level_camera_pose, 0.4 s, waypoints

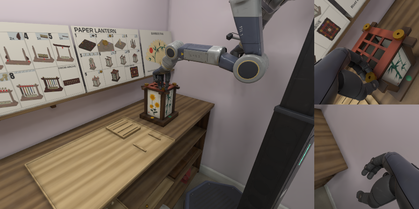R 457 170 947, 0 100 0, 3 0 100, 34, tips 15 23 125, 24 71 126, 6 71 125, -10 40 67, -21 39 60. L 40 268 813, 0 100 0, 46 0 -89, 14, tips 25 -32 124, 23 -64 125, 5 -56 124, -10 -42 56, -22 -42 51. Base. Camera 498, 1 41 91, 100 -3 0
R614543487500600500503500600034t500500500i500500500m500500500r500500500l500500500 L510567453500600500546500411014t500500500i500500500m500500500r500500500l500500500 B500500500

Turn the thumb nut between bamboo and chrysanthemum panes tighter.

Rr500501499 L510567453500600500558500419021t500504500i499495500m500495500r500501500l500501500
